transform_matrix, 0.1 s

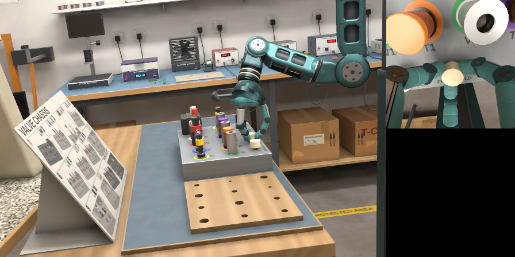R 350 -17 82, 0 0 -100, -62 -79 0, 21, tips 0 -16 150, 18 10 151, -16 9 151. Base. Camera 550 1198 452, -3 -96 -26, -99 6 -10
matrix: 0.785 -0.619 0.001 0.350 -0.619 -0.785 -0.004 -0.017 0.003 0.003 -1.000 0.082; gripper: 0.021; thumb: 0.000 -0.016 0.150; index: 0.018 0.010 0.151; middle: -0.016 0.009 0.151
base: 0.000 0.000 0.000

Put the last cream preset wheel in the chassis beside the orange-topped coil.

matrix: 0.786 -0.619 -0.001 0.349 -0.619 -0.786 -0.001 -0.017 0.000 0.001 -1.000 0.081; gripper: 0.008; thumb: 0.000 -0.016 0.149; index: 0.018 0.010 0.150; middle: -0.016 0.009 0.150
